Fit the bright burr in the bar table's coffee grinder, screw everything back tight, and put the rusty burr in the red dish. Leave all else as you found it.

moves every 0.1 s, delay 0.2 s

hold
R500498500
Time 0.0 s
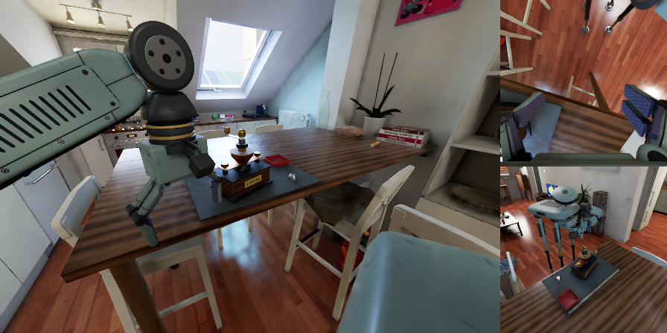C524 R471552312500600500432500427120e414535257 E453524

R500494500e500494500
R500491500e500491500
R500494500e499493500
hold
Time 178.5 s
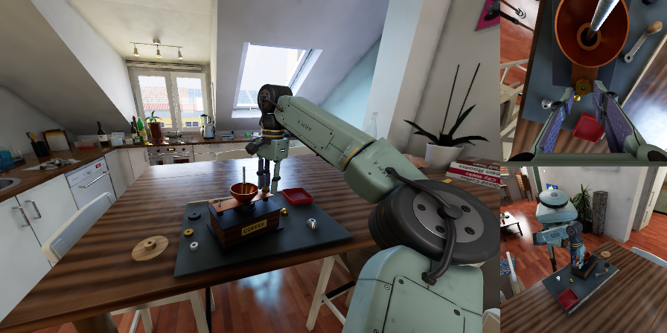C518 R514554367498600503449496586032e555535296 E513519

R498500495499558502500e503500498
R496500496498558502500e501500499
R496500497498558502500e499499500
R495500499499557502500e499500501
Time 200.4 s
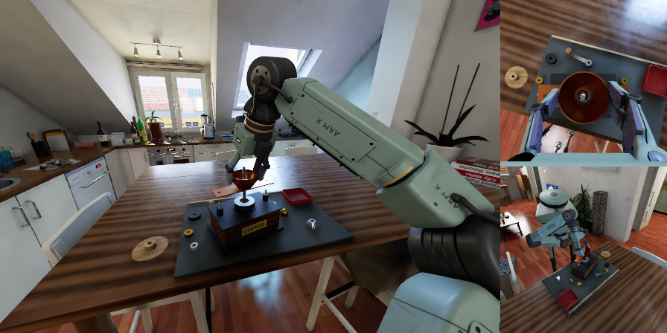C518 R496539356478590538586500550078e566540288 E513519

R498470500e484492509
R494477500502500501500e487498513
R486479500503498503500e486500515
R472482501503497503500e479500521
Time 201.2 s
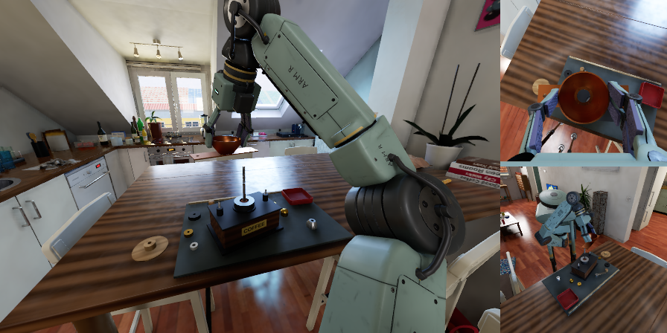C518 R481517357473588539584501555078e549532299 E513519

R447503503501495500500e462502521
R447505503501495500500e463502517
R446507503501495500500e463502515
R449509504500495501500
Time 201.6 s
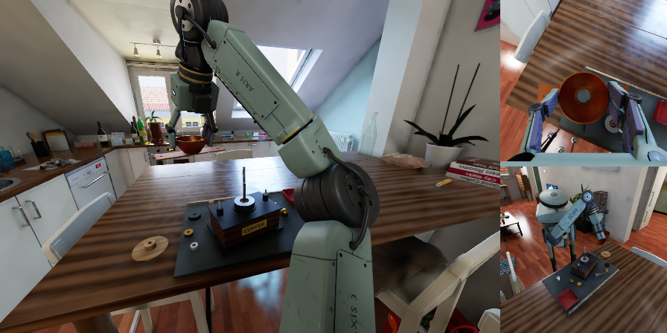C518 R458518359470588538579500561078e532532309 E513519

R450511504500495501500
R450515504500494500500
R450518503500495499500
R459522503499496498500
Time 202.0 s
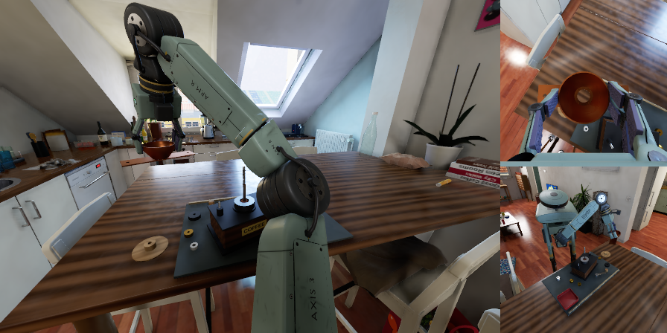C518 R436522360468588535574500567078e517533315 E513519

R469525502498497498500
R484527502498498499500e493516511
R495530501e506519513
R500538501
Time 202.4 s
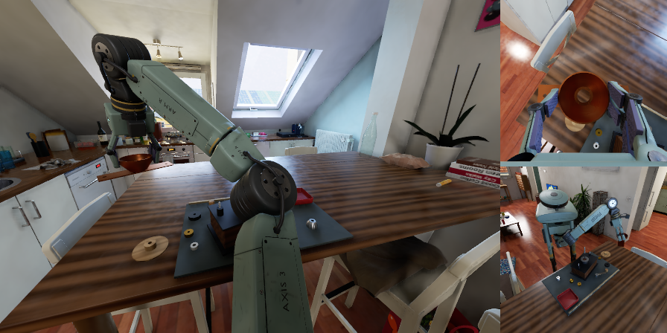C518 R420533361469590532570500571078e505535318 E513519

R501547500
R501551500
R501552500
R500551499
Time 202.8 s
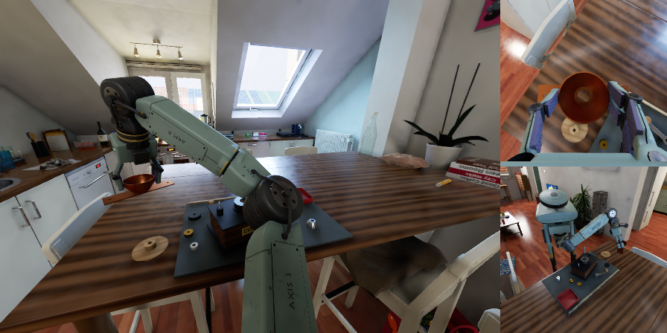C518 R419550362468589532570500571078e510545323 E513519

R500547499
R501536499e508521507
R501524500
R500515500
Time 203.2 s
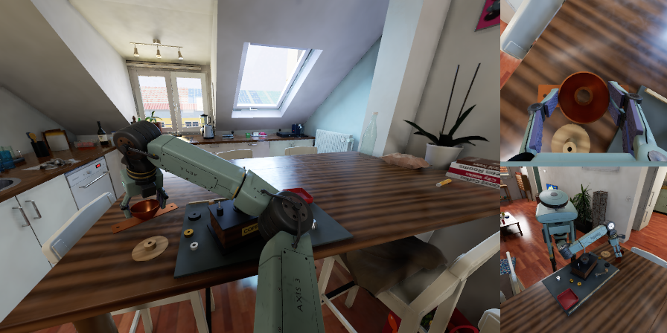C518 R419572362468590531570500571078e518556328 E513519

R500509500
hold
R500501500499500500515
hold
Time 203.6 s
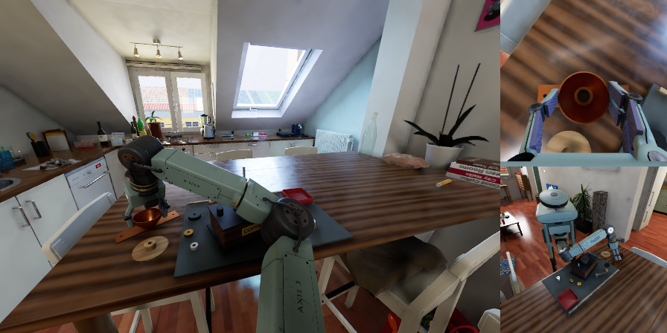C518 R419578362468590531570500571078e520561329 E513519

hold
R500500500500500500500
hold
hold
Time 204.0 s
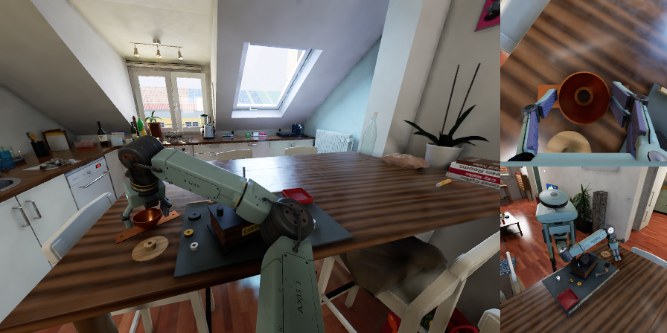C518 R419578362469590530570500571092e519561329 E513519

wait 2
R500493500
R500484500
R500470500
R500459500
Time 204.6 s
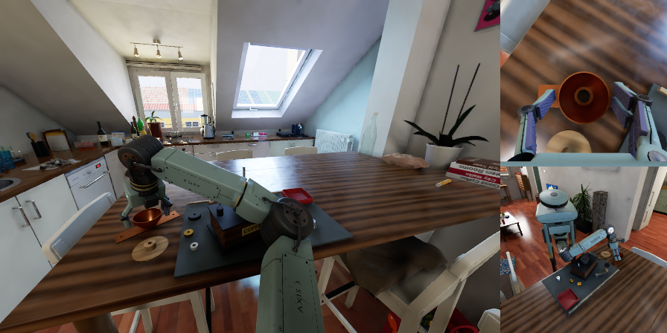C518 R419577362469590530570500571093e519560329 E513519

R500451499
R500448499500500500480
R500447500
R500448500e479474488
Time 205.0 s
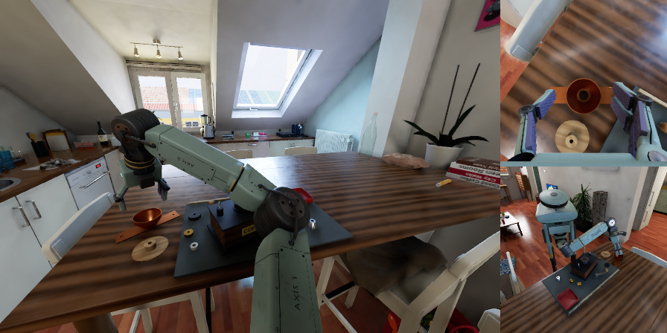C518 R419561362468590530570500572093e515551326 E513519

R503458500
R509466500
R523473499
R537477498
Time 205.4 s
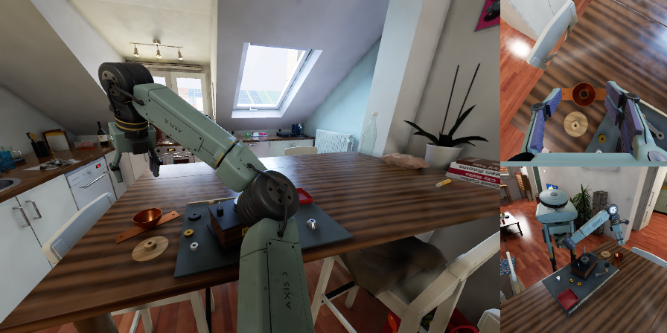C518 R420540362468590530570501572073e507540321 E513519

R547482498
R552486497
R553490496500501499500e535503494
R553493496
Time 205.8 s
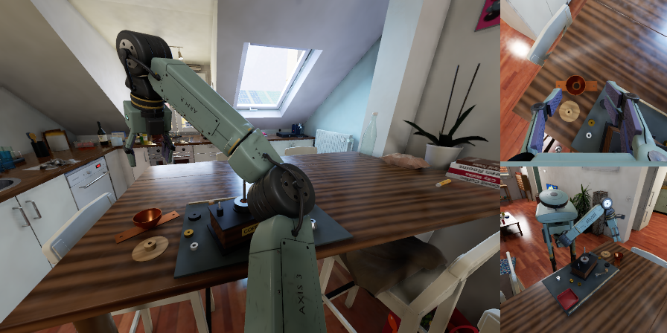C518 R434529361468590530570501572073e515536318 E513519

R554496497
R556498497499500499500
R554500497
R553503497
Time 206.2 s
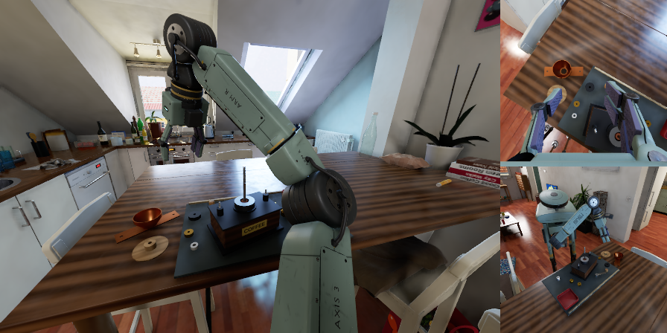C518 R457526359469590531571500571073e531538315 E513519

R554507497
R552510496e538511482
R544515497499501499500e538506475
R534520498e535504472
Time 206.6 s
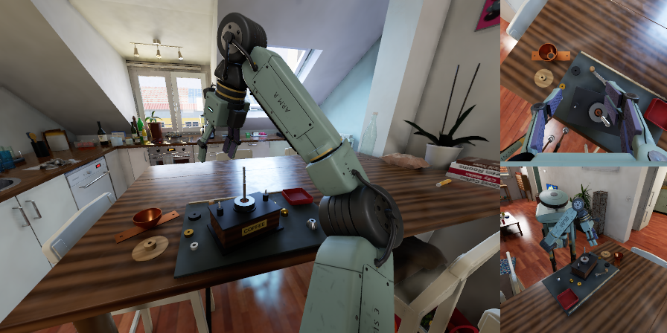C518 R480527358469590531570500571073e547543310 E513519

R519526499e528507478
R508532500e521514488
R501539500
R500541500e518521493
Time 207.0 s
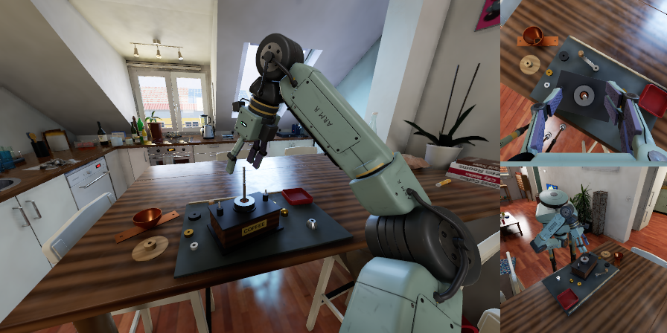C518 R495535357470590531571500570073e562546299 E513519

R500534500e516511488
R500521500e510504490
R500509500
hold
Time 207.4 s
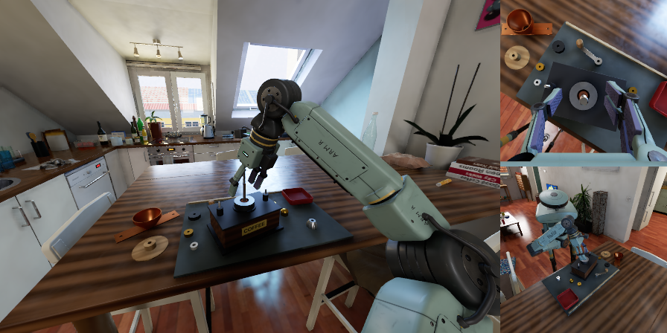C518 R495551356470591530571500570073e569553295 E513519

R500500500
hold
hold
hold
hold
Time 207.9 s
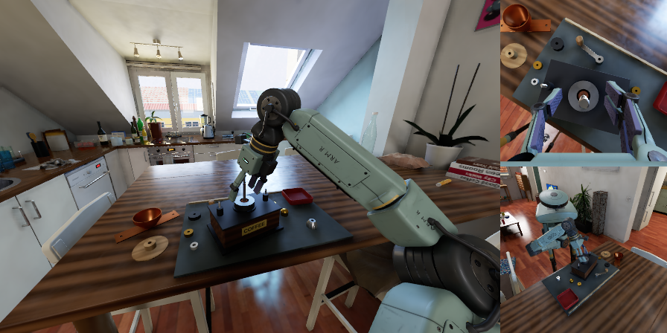C518 R495553356470591530571500570073e570554295 E513519

R500506500
R500512500500499500500
R500513500
R500510500
R500505500
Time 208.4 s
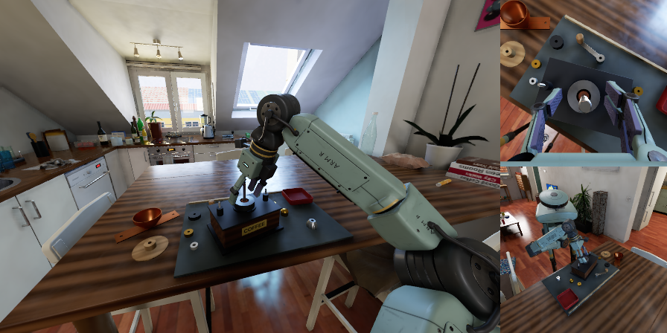C518 R495557357470591530570500571073e571555295 E513519

R500502500
hold
R500500500500500500475
hold
hold
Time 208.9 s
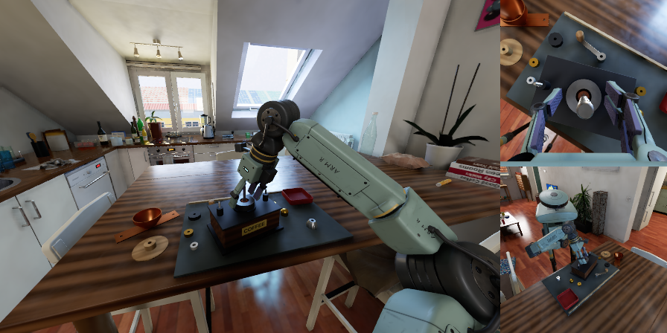C518 R495559356470591530570500571073e572557294 E513519

hold
hold
hold
hold
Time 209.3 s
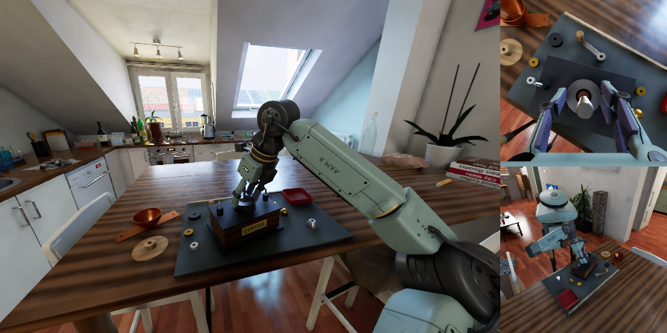C518 R495559357470591530570500571057e572557294 E513519

hold
hold
hold
hold
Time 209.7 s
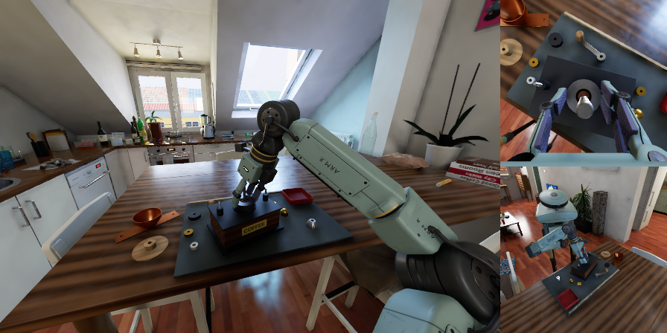C518 R495559357470591530570500571057e572557294 E513519

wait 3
R500494500
R500486500500501500500
R500476500500504500500
R500468499500507500500
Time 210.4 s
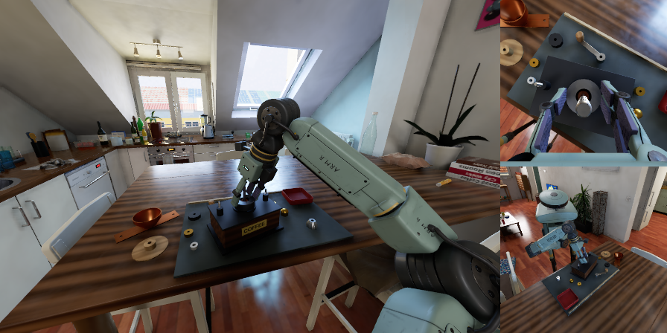C518 R495557357470591530570500571056e572556294 E513519

R500462499500512500500
R500457500500516500500
R500456500500517500500
R499459500501516500500
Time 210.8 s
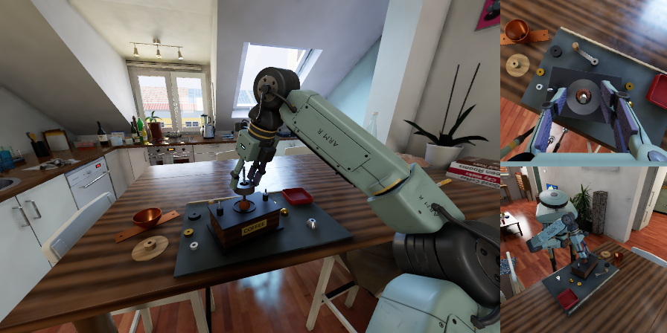C518 R495543356474591533580501561056e567547293 E513519

R500466500501513500500e482476496
R500475501501509500500e485489505
R502480507502506501500e489497509
R504482515504503502500e491499509
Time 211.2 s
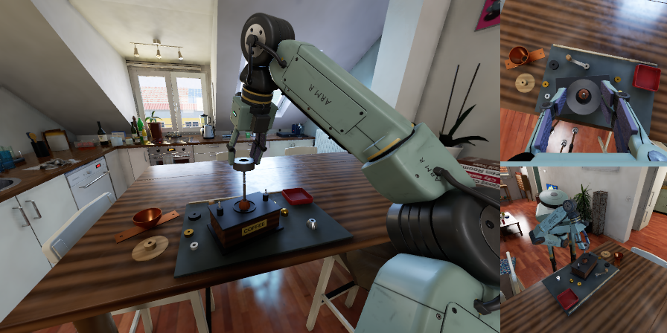C518 R495527357482591538590500543056e559533290 E513519

R508488529504503501500e489501513
R511495543502505500500e483502518
R512505550501506501500
R512511551501506500500
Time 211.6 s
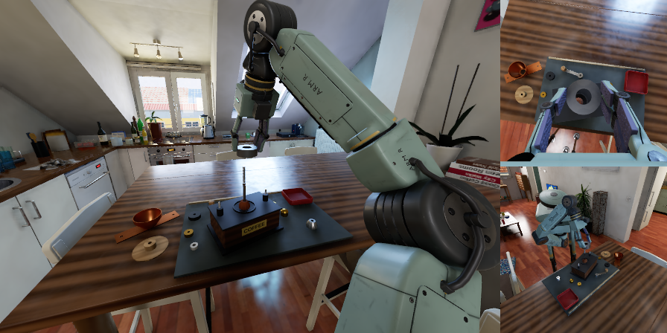C518 R498521366483589543593500537056e554533295 E513519

R511518548500505499500
R509523542498505499500
R506526528498503499500
R503528513498501499500
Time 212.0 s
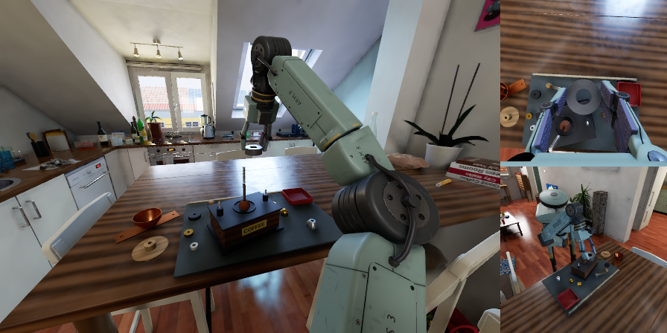C518 R503527387486589543596501529056e546534303 E513519

R502536504499501499500
R501546501
R500554500e529532501
R500554499e526534501
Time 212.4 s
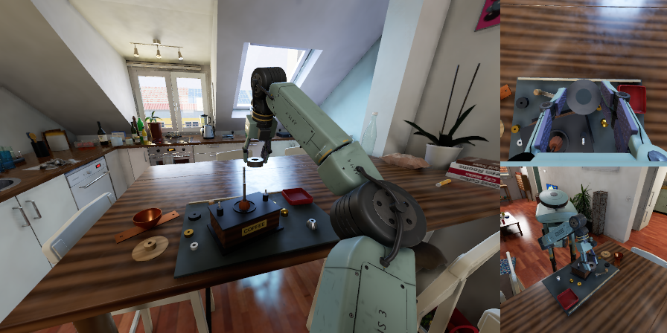C518 R504541393489591541596500526056e547540307 E513519

R500553499
R500551499
R500542499
R500529499
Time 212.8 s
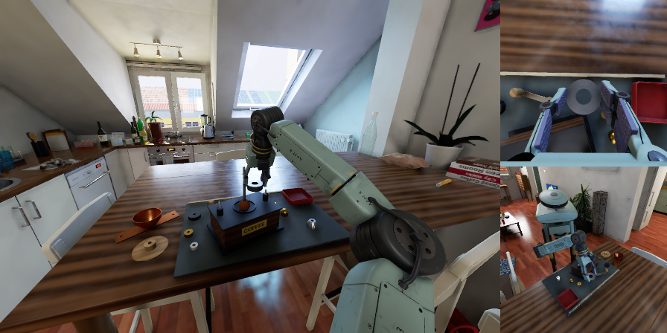C518 R504565393489590541596500527056e559553307 E513519

R500516499
R500510500
R500504500
R500501500500500500516
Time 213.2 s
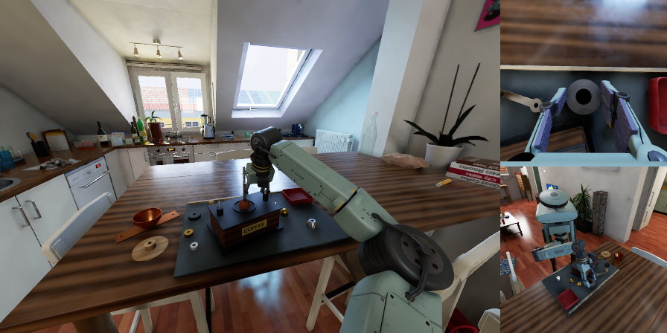C518 R504577392489591541596500527056e564561306 E513519

hold
hold
hold
hold
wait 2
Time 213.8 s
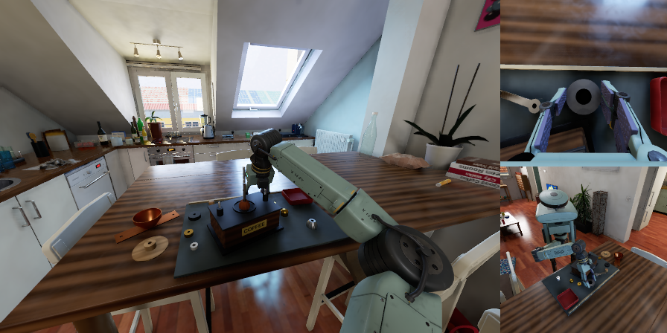C518 R504577393489591541596500527059e564561306 E513519

hold
hold
hold
R500493500
R500485500
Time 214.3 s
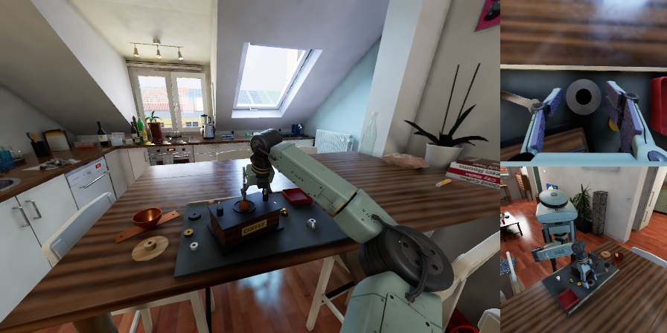C518 R504577393489591541596500527073e564561306 E513519

R500471500
R500459500
R499450500
R500447500500500500460
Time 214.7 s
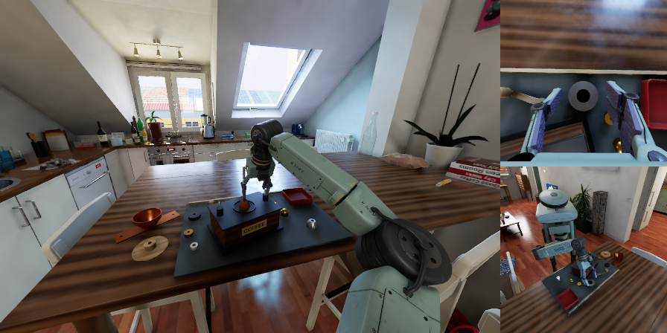C518 R504568393489591541596500527073e562558306 E513519

R500447500
R500448500
R499451500
R499456499
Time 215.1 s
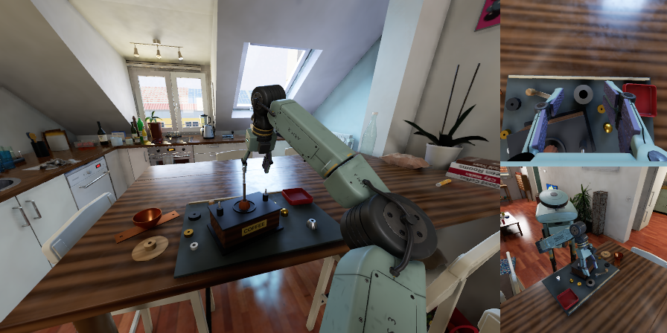C518 R504546393488591540596500527063e553545307 E513519

R499464494502497500500
R497473487504493500500
R494479473503487499500e510497491
R490484460501480498500e515500490
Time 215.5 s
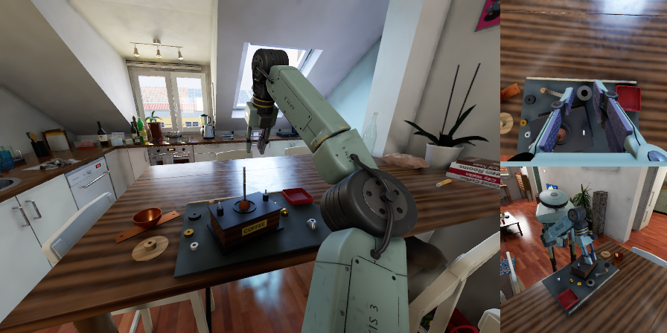C518 R504528391487590541595500530033e542534306 E513519

R488490452500476497500e518503490
R487497449499474496500
R487504451498475495500
R488512456497477495500
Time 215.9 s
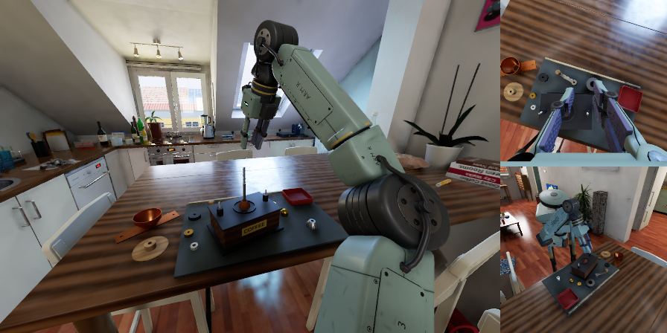C518 R499522373478590538582496556033e548534302 E513519

R491518470496484496500
R496524485495491497500
R498535494
R499543498e521523498
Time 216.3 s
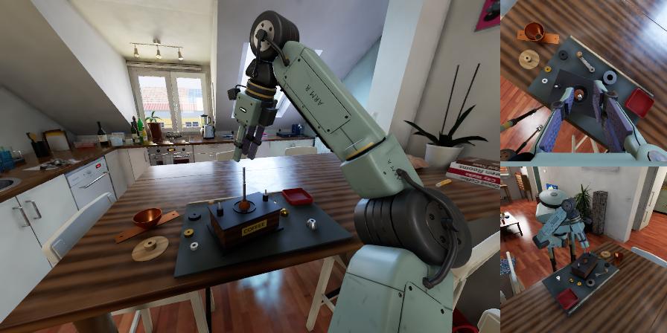C518 R495527358475592529563493577033e554538300 E513519

R500547500e524522492
R500545500e521521493
R500534500
R500521500
